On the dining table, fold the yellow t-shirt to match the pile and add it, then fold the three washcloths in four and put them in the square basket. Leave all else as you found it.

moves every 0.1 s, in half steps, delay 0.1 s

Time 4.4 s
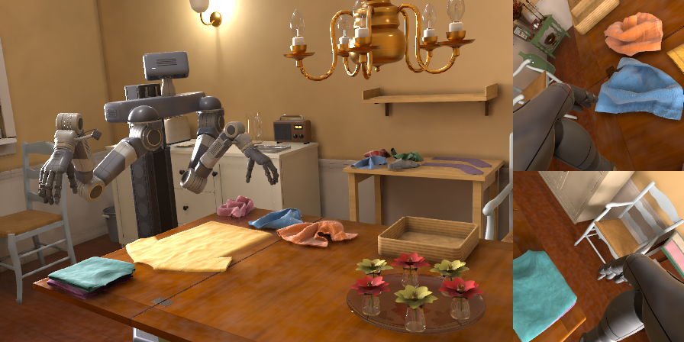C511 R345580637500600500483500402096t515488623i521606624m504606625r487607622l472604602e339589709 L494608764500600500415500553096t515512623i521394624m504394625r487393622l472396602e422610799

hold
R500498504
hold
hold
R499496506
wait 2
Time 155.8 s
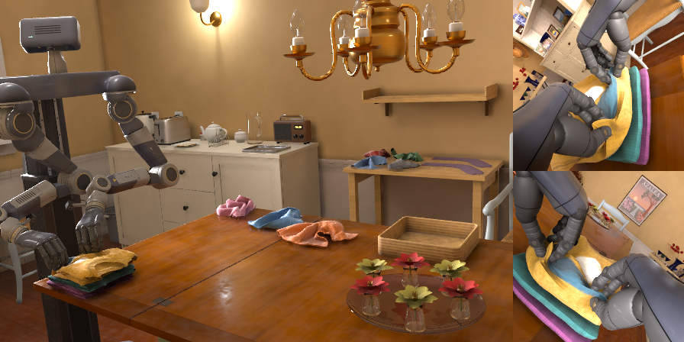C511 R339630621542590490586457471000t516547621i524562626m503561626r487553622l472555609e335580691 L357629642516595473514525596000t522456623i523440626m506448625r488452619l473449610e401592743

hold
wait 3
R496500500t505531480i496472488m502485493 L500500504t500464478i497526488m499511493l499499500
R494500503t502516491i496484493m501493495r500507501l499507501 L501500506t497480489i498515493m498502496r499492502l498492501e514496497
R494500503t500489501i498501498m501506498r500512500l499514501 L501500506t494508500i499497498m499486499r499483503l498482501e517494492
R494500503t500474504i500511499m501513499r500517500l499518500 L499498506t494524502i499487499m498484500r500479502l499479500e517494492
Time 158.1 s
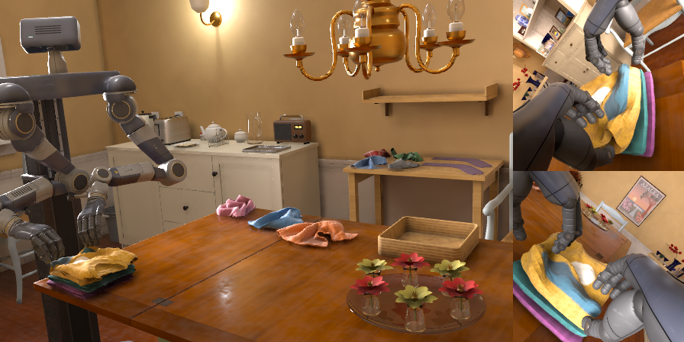C511 R335622622542590490586457471040t515519624i521574625m504575625r487575622l472576609e331580693 L358621647516595473514525596040t515481624i521426625m504426625r488425622l473423609e410588741

R500456498t500496500i500505500m500504500r500505500l500505500e476494517 L503456506t500505500i500496500m500495500r500495500l500495500
R505466489500502504500t500490500i500510500m500510500r500510500l500510500e483498508 L513466513502496502500t500510500i500490500m500490500r500490500l500491500
R508478479503502512500 L526476519505490506500
R511482475503502514500 L535482523505488508500l500495500
R511482473503504514500 L535482525505488506500
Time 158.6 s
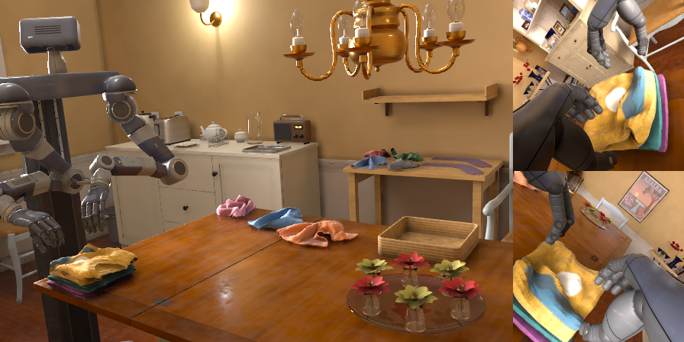C511 R337613619536593491588463469058t515511624i521583625m504584625r487584622l472586609e326579696 L362611650514596475509524597058t515489624i521417625m504417625r488416622l472415609e411587742

R509482473503504514500 L533482525505490506500
R509482475503504514500 L533482525507490505500
R509482475503504514500 L533480525507488505500
R509482473503502514500 L533480523505488508500
R509482473503502512500 L533482523505490508500
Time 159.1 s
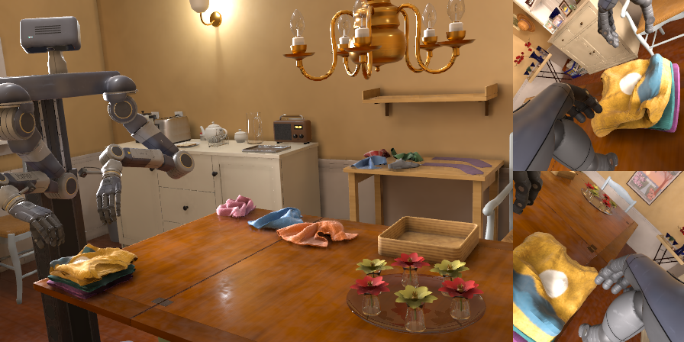C511 R339608612523597494591476465060t515509624i521584625m504584625r487584622l472586609e321584692 L372606657511598481497519598060t515491624i521416625m504416625r488415622l472413609e416582748

R509482475503504512500 L533482523505490506500
R509482475503504514500 L533480525507488505500
R509482475503504514500 L533480525507488505500
R509482473503504514500 L533480525505490506500
R511482473503502514500 L533482523505490506500e502482534
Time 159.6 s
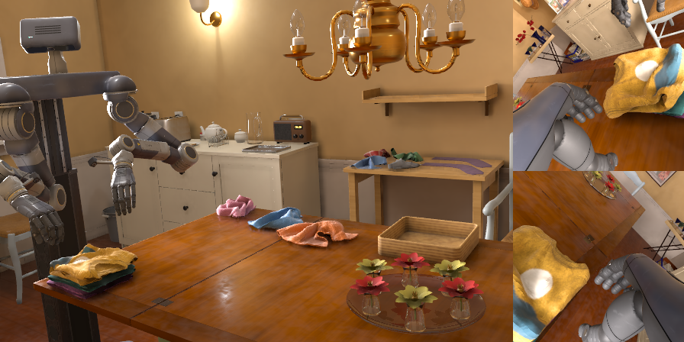C511 R342604604510599497592490461060t515509624i521584625m504584625r487584622l472586609e314592680 L381601664506599487486514598060t515491624i521416625m504416625r488415622l472413609e420577755

R511482475503502514500 L533482523507490507500
R508482477503504512500 L531482523507490505500
R505490485503502508500 L518488514502494504500
R500496496 L505496506
hold
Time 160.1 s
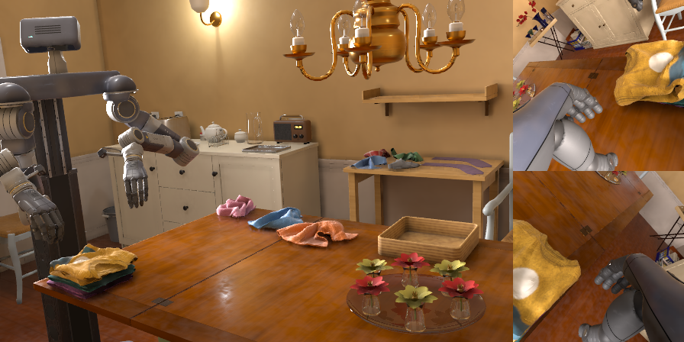C511 R344600599499600500591501459060t515509624i521584625m504584625r487584622l472586609e309597664 L388597669502600491478509597060t515491624i521416625m504416625r488415622l472413609e420572763

hold
hold
Rt515508501i501510499m500504501r500501500
Rt541529495i502523496m500519501r499511500l499504499
Rt553553479i504544484m500543495r498532496l496513495
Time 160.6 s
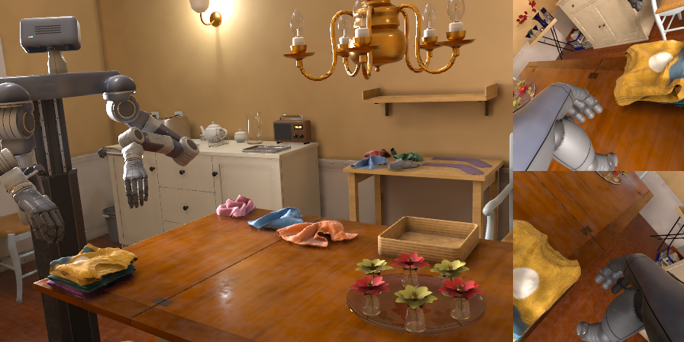C511 R344600599500600500591500459060t524513625i521590625m504587626r487585622l472586609e309597663 L388597669502600491478509597060t515491624i521416625m504416625r488415622l472413609e420572764

Rt538569461i504544478m500553486r496549483l492523489
Rt500570454i503530481m500542482r497542481l490528482
Rt485547467r497527481l492523481
Rt486521485i501507493m500510491
Rt492506497i501506494m500508492r499506494
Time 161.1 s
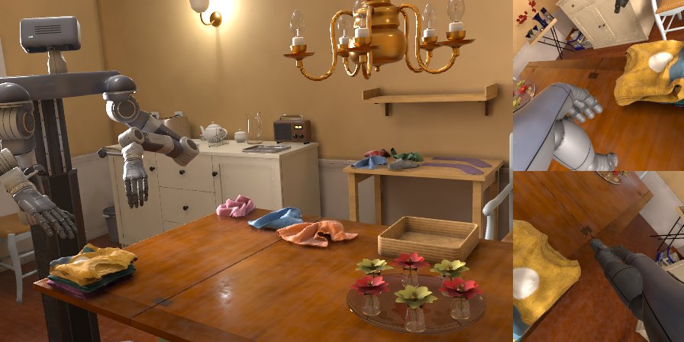C511 R344600599500600500591500459026t561601575i526638602m504646609r483641602l461619589e309597663 L388597669502600491478509597060t515491624i521416625m504416625r488415622l472413609e420572763

Rt496501500l500502498
Rl500501499 Lt516492501i501490499m500496501r500499500
Rt500500501 Lt542471495i502472494m500481501r499490500l499497499
Rt499501500 Lt554447479i504455483m500456495r498468496l495486494
Lt538431461i505454475m500447486r496451484l491476488
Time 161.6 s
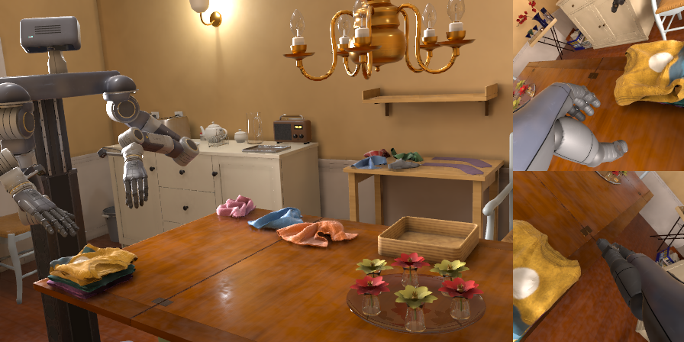C511 R344600599500600500591500459030t557603574i527644597m504653602r482645598l460623585e309597663 L388597669502600491478509597060t544475624i522397623m504404627r487409622l472412609e420572763

Lt499430454i503473482m500458482r496458481l490471480
Rt501499500 Lt484454468i502489490r498478486l493480485
Lt485479485i501494494m501490491r499490491
Rt499500500 Lt493493495m501492492r499493493l498495494
Lt497498499l499498497
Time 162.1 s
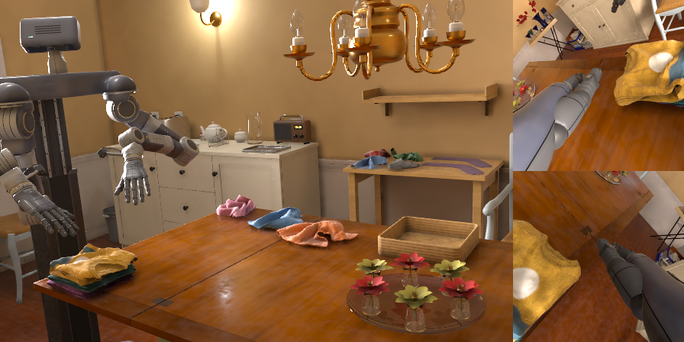C511 R344600599500600500591500459030t557603574i527644597m504653602r482645598l460623585e309597663 L388597669502600491478509597028t558398575i527358599m504351607r483360602l461380589e420572763

Li500499498m500497496l500498497
Re490500499 Li500499498r500499499
hold
Re486502497 Li500499498
hold
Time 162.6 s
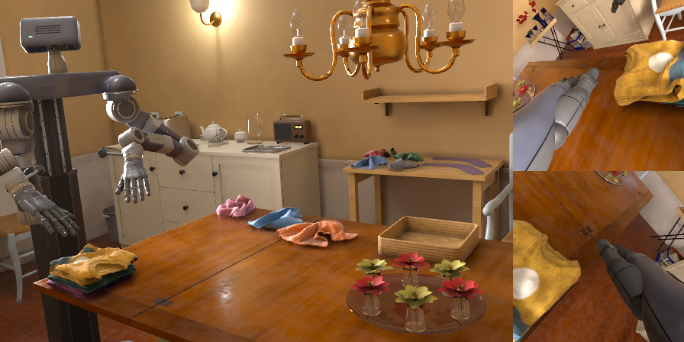C511 R344600599500600500591500459030t555604574i527644597m504653602r482645598l460623585e307597663 L388597669502600491478509597029t556396574i527358599m505347602r482355598l461380589e420572764

Re486500497 Li500498497
R498500500
Re484500498 Li500497497
hold
Re483500496 Li500497497
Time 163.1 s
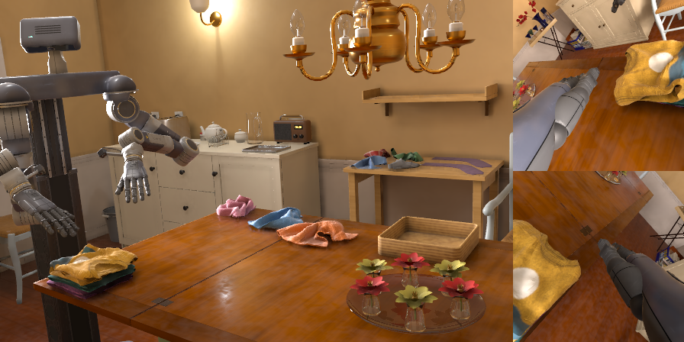C511 R344600599500600500591500460030t555604574i527644597m504653602r482645598l460623585e303597663 L388597669502600491478509597029t556396574i526357598m505347602r482355598l461380589e420572764

Li500498497
Re483500496
Re479498496
Re479498494 Li500499498
Re479498494
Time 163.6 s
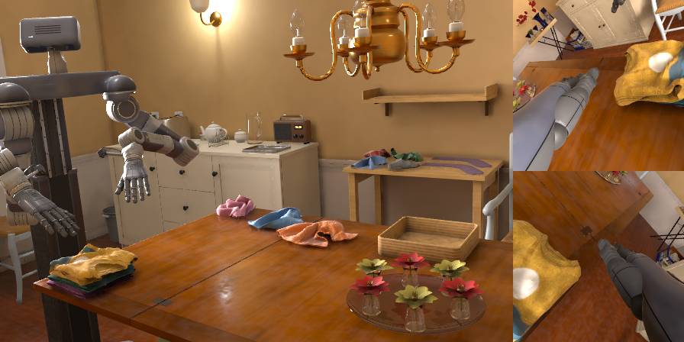C511 R344600599500600500591500459030t555604574i527644597m504653602r482645598l460623585e299597662 L388597669502600491478509597029t556396574i526357598m505347602r482355598l461380589e420572763

Re475498495 Li500499498
Re473496493 Li501498497
Re469496493
Re465494492
Re459492488
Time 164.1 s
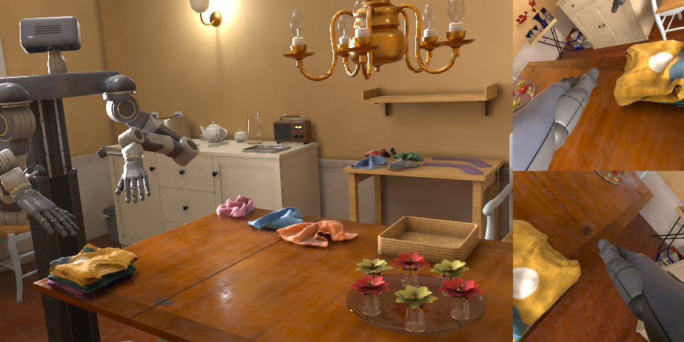C511 R344600599500600500591500459030t555604574i527644597m504653602r482645598l460623585e292596660 L388597669502600491478509597028t556396574i527359600m505347602r482355598l461380588e420572763

Re450488485
Re444484482
Re439478478
Re433472473
Re430466469
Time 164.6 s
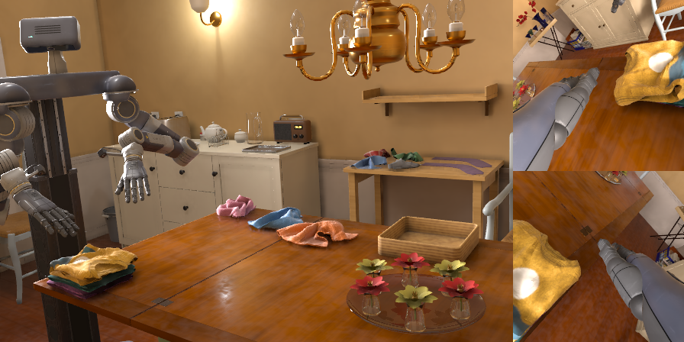C511 R344600599499600500591500459030t555604574i527644597m504653602r482645598l460623585e279592655 L388597669502600491478509597028t556396574i527359600m505347602r482355598l461380588e420572764

Re430462465
R498502502500494498500e441462472 L500504502500502498500
R499510506501482494500e461472490 L506510503498508500500
R501516510503474492500e476482502 L512516503498512500500
R501518510501472492500 L515518505498512500500
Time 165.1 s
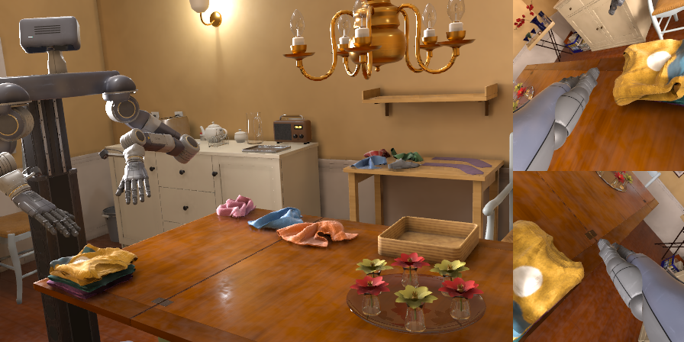C511 R344602599502600501595498468030t555604574i527644597m504653602r482645598l460623585e263583647 L389599669502600490482510598028t556396574i527359600m505347602r482355598l461380588e421570766

R501518510501470492500 L513518505496512500500
R499518508503470494500 L513518505496512500500
R499516508503472494500 L511516505496512500500
R499518508503472492500 L513518505496512500500
R499518508501472492500 L513518505496514500500
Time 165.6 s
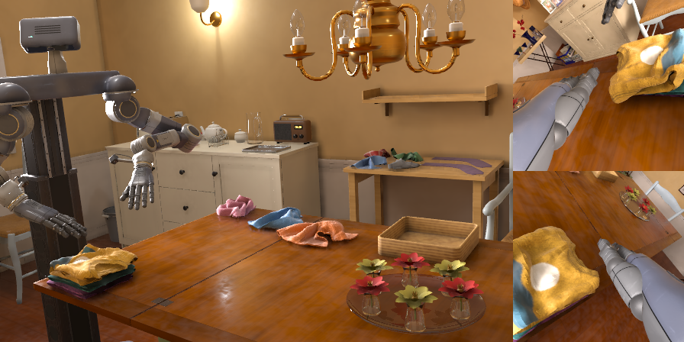C511 R345607602508600505600492495030t555604574i527644597m504653602r482645598l460623585e259580646 L393604670500599487493513599028t556396574i527359600m505347602r482355598l461380588e423560773

R501518510501470494500 L513518505498514500500
R501518510503470494500 L511518505498512502500
R501518508503472492500 L510518503496512502500
R501518508501472492500 L512518503496512500500
R501516508501472494500 L513518505498512500500
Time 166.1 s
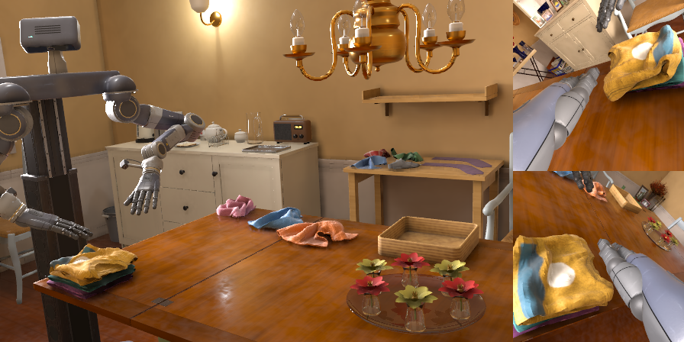C511 R346612604514599510596484523030t555604574i527644597m504653602r482645598l460623585e260580641 L397609670497599485506515599028t556396574i527359600m505347602r482355598l461380588e427550776

R501516508503470494500 L511518505498512500500
R501518508503470492500 L513516505496512500500
R499518510503472492500 L513518505496512500500
R499518510501472494500 L513518505498514500500
R501518508501472494500 L513518505498514500500
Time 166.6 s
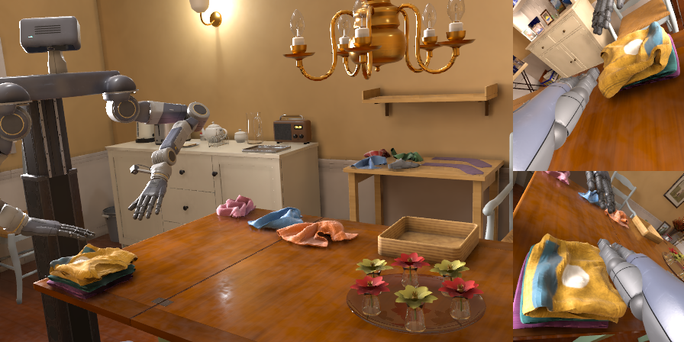C511 R346617606517597517585477548030t555604574i527644597m504653602r482645598l460623585e262580635 L400615671495598483517518597028t556396574i527359600m505347602r482355598l461380588e434539773

R501518508503470494500 L513518505496512500500
R501518508503470494500 L510518503496512500500
R501518508501472492500 L512516503498512500500
R501518508501472492500 L513516505498512500500
R501516508501472494500 L513518505496512500500
